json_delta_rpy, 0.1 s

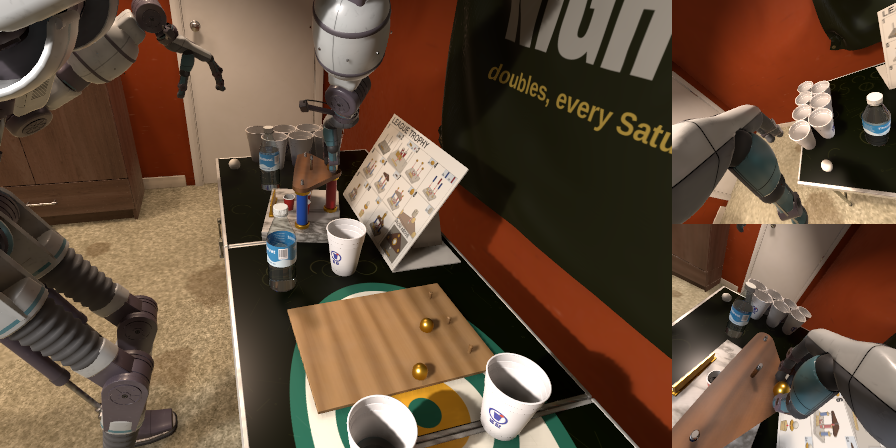R 640 169 181, 0 1 -100, 23 97 1, 21, tips 21 35 154, 34 77 155, 9 77 155. L 314 581 284, 2 2 -100, -87 -50 -3, 119, tips 21 14 152, 30 -130 154, 6 -130 154. Base. Camera 333 -846 624, 26 81 -52, 96 -28 5

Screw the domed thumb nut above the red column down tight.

{"right": {"position": {"x": -0.5, "y": -0.1, "z": -0.6}, "rotation": {"roll": -0.4, "pitch": -0.1, "yaw": -6.5}, "grip": 0.05, "thumb": {"thumb_x": 1.2, "thumb_y": 8.0, "thumb_z": -1.6}, "index": {"index_x": 0.0, "index_y": 2.0, "index_z": -1.0}, "middle": {"middle_x": 0.0, "middle_y": 2.3, "middle_z": -0.7}}}
